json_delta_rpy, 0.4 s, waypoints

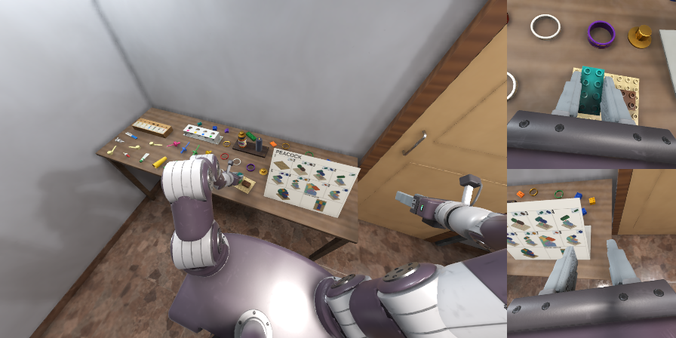R 412 -357 418, 70 12 -70, 18 -98 0, 43. L 521 304 61, 70 -13 -70, -18 -98 -1, 30. Base. Camera 13 25 904, 56 20 -80, 34 -94 0

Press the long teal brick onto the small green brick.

{"right": {"position": {"x": -1.1, "y": -0.1, "z": 0.3}}, "left": {"position": {"x": -0.5, "y": 0.1, "z": -3.5}, "rotation": {"roll": 0.1, "pitch": -0.1, "yaw": 0.0}, "grip": 0.22}, "base": {"forward": 0.0, "left": -0.1, "turn_left": 0.0}}
